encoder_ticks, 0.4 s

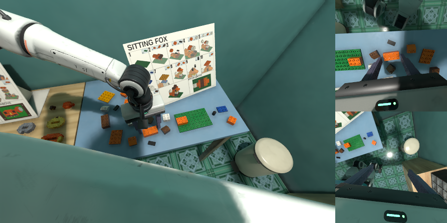R joints -9 125 28 99 -53 98 -156, 373 -384 358, 0 0 -100, 0 -100 0, 128. L joints 101 36 -118 125 -95 67 -61, 339 135 47, 1 0 -100, -52 85 0, 68. Torso joints 317. Head 12 57. Camera 138 15 512, 53 11 -84, 21 -98 0
1946,3475,2364,3180,1451,3163,272,128,3201,2461,703,3474,964,2812,1355,68,317,2184,2697

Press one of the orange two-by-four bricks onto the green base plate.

1945,3475,2364,3179,1451,3163,272,128,3190,2456,698,3468,954,2808,1361,68,317,2184,2697
